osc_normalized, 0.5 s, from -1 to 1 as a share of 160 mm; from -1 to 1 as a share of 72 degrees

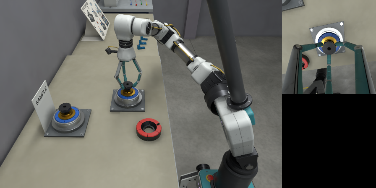R 564 -215 104, 0 0 -100, -64 -77 0, 48, tips 0 -31 199, 27 16 199, -25 15 199. Base. Camera 484 613 693, 2 -79 -62, -100 -2 0

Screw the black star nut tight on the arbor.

[-0.001, 0.002, 0.000, 0.000, 0.002, -0.773, 0.67, 0.000, 0.143, -0.052, -0.183, -0.102, -0.084, 0.181, -0.104, -0.082, 0.000, 0.000, 0.000]
